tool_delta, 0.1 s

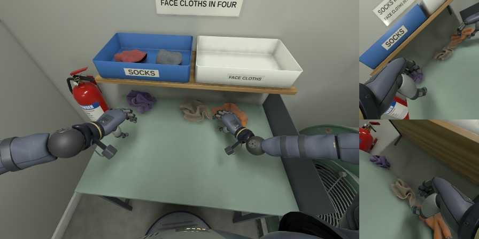R 188 584 442, -27 78 56, -35 -62 70, 36, tips 15 21 124, 21 72 125, 4 72 125, -12 73 122, -28 75 109. L -193 460 327, 15 93 34, -38 37 -85, 44, tips 15 -17 124, 21 -76 125, 4 -76 125, -12 -77 122, -28 -79 109. Base. Head -6 52. Camera 1487, 0 78 62, 100 0 0

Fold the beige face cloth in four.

R481504534493497504501t500500500i500500500m500500500r500501500l500500500 L500500500t500500500i500500500m500500500r500500500l500500500 B500500500 E499500
